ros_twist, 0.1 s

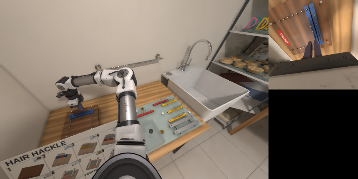R 714 292 884, 0 -1 -100, 100 8 0, 8. Base. Camera 253 -15 1417, 74 -14 -66, -18 -98 0

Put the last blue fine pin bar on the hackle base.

twist: {linear: {x: -0.061, y: -0.262, z: 0.009}, angular: {x: -0.13, y: 0.04, z: -0.87}}
gripper: {position: 0.026}
cmd_vel: {linear: {x: 0.000, y: 0.000}, angular: {z: 0.00}}
